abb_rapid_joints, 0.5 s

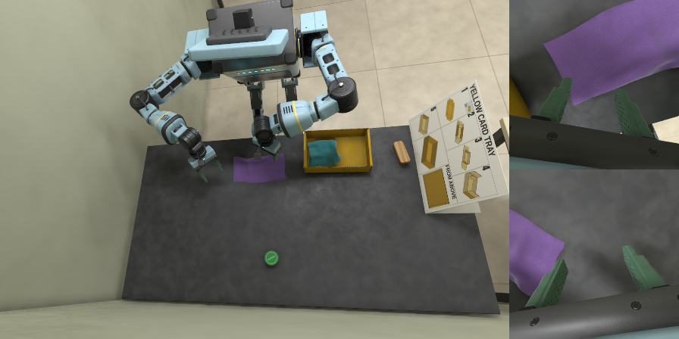R joints 123 53 -89 110 -103 70 19, 575 -225 906, 40 18 -90, 62 -78 13, 73. L joints 134 19 -101 102 -87 77 49, 497 25 888, 13 -5 -99, -54 -84 -3, 56. Torso joints 345. Base. Camera 1005 218 2036, -36 -20 -91, -2 98 -21
T_ROB_R: MoveAbsJ [122.9,53.5,-89.0,110.0,-103.3,70.1,18.8], vmax, fine, tool0;
T_ROB_R: g_MoveTo 72.5;
T_ROB_L: MoveAbsJ [133.7,18.7,-101.5,101.6,-86.9,76.7,49.1], vmax, fine, tool0;
T_ROB_L: g_MoveTo 55.7;
Set_torso [344.9];
Set_base [0.0,0.0,0.0];

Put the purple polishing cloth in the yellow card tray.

T_ROB_R: MoveAbsJ [123.1,50.2,-89.2,102.7,-106.6,70.8,33.7], vmax, fine, tool0;
T_ROB_R: g_MoveTo 77.4;
T_ROB_L: MoveAbsJ [132.2,11.5,-101.1,90.7,-82.7,79.6,65.2], vmax, fine, tool0;
T_ROB_L: g_MoveTo 56.7;
Set_base [0.0,0.2,0.0];
